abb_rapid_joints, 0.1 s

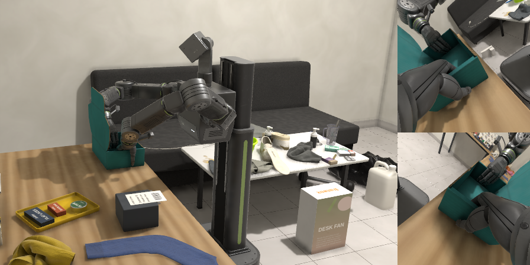R joints 84 50 -85 107 114 -67 -40, 436 -105 802, -12 -2 -99, -6 100 -1, 5, tips 14 31 104, 18 48 105, 4 48 105, -11 50 102, -23 49 91. L joints -49 140 33 112 -21 38 110, 426 126 803, -11 0 -99, -2 100 0, 6, tips 14 -31 103, 17 -49 105, 3 -50 105, -11 -51 102, -23 -49 92. Torso joints 530. Base. Camera 923 1803 1499, -41 -86 -31, -91 42 3
T_ROB_R: MoveAbsJ [84.3,49.7,-84.8,107.0,114.2,-66.8,-39.6], vmax, fine, tool0;
T_ROB_R: g_MoveTo 5.1;
T_ROB_R: Set_thumb [13.7,30.7,103.9];
T_ROB_R: Set_index [17.7,48.5,105.2];
T_ROB_R: Set_middle [3.8,48.4,105.2];
T_ROB_R: Set_ring [-10.6,50.3,101.8];
T_ROB_R: Set_little [-23.0,48.9,91.5];
T_ROB_L: MoveAbsJ [-49.4,140.4,33.4,111.5,-21.0,38.4,109.6], vmax, fine, tool0;
T_ROB_L: g_MoveTo 5.6;
T_ROB_L: Set_thumb [13.9,-31.2,103.3];
T_ROB_L: Set_index [17.3,-49.2,104.6];
T_ROB_L: Set_middle [3.4,-49.8,104.6];
T_ROB_L: Set_ring [-10.5,-50.6,101.7];
T_ROB_L: Set_little [-23.1,-49.4,91.6];
Set_torso [530.1];
Set_base [0.0,0.0,0.0];

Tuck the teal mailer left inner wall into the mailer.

T_ROB_R: MoveAbsJ [84.1,47.8,-84.4,102.6,114.3,-67.4,-42.0], vmax, fine, tool0;
T_ROB_R: g_MoveTo 0.2;
T_ROB_R: Set_thumb [14.1,41.0,100.1];
T_ROB_R: Set_index [17.0,42.9,103.7];
T_ROB_R: Set_middle [3.8,44.0,103.6];
T_ROB_R: Set_ring [-10.6,50.8,101.9];
T_ROB_R: Set_little [-22.9,49.0,91.5];
T_ROB_L: MoveAbsJ [-51.8,141.6,35.1,106.7,-20.3,40.2,107.7], vmax, fine, tool0;
T_ROB_L: g_MoveTo 0.0;
T_ROB_L: Set_thumb [13.7,-39.7,100.2];
T_ROB_L: Set_index [17.1,-45.0,103.3];
T_ROB_L: Set_middle [3.5,-47.5,103.6];
T_ROB_L: Set_ring [-10.2,-51.2,101.8];
T_ROB_L: Set_little [-22.8,-49.1,91.4];
